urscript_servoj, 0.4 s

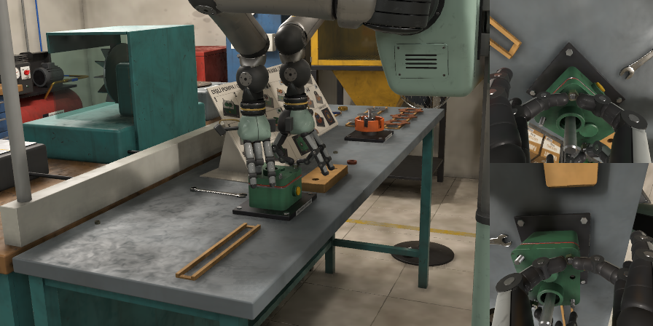R joints 93 26 -112 121 -71 -9 1, 395 -100 96, 1 -1 -100, -100 -4 -1, 6, tips 0 -15 130, 23 83 143, 0 9 129, -23 82 144. L joints 98 7 -117 99 -64 3 -50, 464 0 96, 1 0 -100, 63 -78 0, 9, tips 0 16 129, 23 -83 143, 0 -11 130, -23 -80 144. Torso joints 833. Base. Camera -183 1358 511, 43 -87 -25, -90 -44 -4
servoj([1.6292, 0.4509, -1.9604, 2.1102, -1.2368, -0.1487, 0.0194]) # right
rq_move(243) # right
set_thumb([0.000, -0.015, 0.130]) # right
set_index([0.023, 0.083, 0.143]) # right
set_middle([0.000, 0.009, 0.129]) # right
set_ring([-0.023, 0.082, 0.144]) # right
servoj([1.7066, 0.1256, -2.0367, 1.7294, -1.1112, 0.0497, -0.8769]) # left
rq_move(237) # left
set_thumb([0.000, 0.016, 0.129]) # left
set_index([0.023, -0.083, 0.143]) # left
set_middle([0.000, -0.011, 0.130]) # left
set_ring([-0.023, -0.080, 0.144]) # left
set_torso([0.833])
set_base([0.000, 0.000, 0.0000])

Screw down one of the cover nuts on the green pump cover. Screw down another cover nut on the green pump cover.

servoj([1.6358, 0.4507, -1.9713, 2.1147, -1.2252, -0.1493, -0.1616]) # right
rq_move(221) # right
set_thumb([0.000, -0.019, 0.129]) # right
set_middle([0.000, 0.015, 0.130]) # right
servoj([1.6855, 0.1331, -2.0114, 1.7213, -1.1401, 0.0373, -0.7156]) # left
rq_move(222) # left
set_thumb([0.000, 0.020, 0.129]) # left
set_middle([0.000, -0.014, 0.130]) # left
set_base([0.000, 0.000, 0.0003])
